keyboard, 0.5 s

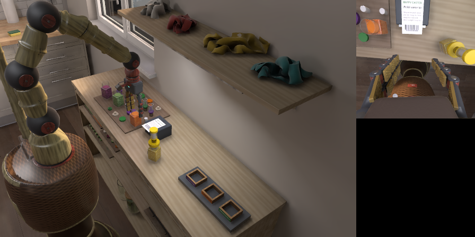R -197 878 1234, 1 100 -1, 67 -1 -74, 76. Base. Camera 1112, 1 60 80, 100 -2 0

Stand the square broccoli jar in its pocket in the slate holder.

> a48 f12 w107 q2
